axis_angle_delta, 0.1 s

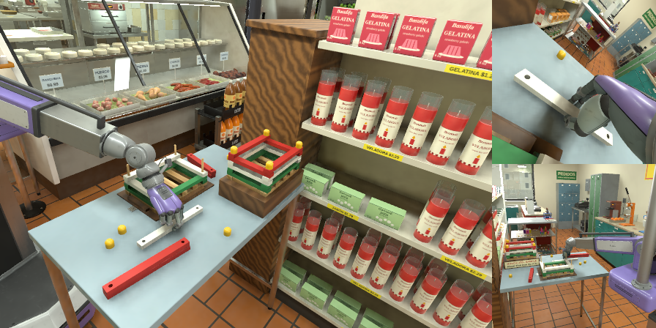R 787 94 21, -1 0 -100, 97 -25 -1, 19, tips 15 31 121, 24 65 123, 6 65 122, -8 30 74, -17 31 66. Base. Camera 1211 -476 656, -29 81 -50, 92 39 9

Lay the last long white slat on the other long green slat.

position: -0.2 0.3 4.3; gripper: 0.5; thumb: 0.2 1.5 -0.5; index: -0.1 -0.9 -0.2; middle: 0.0 -0.6 -0.2; ring: 0.0 -0.1 -0.3; little: 0.1 -0.1 -0.4
base: 0.0 0.0 0.0
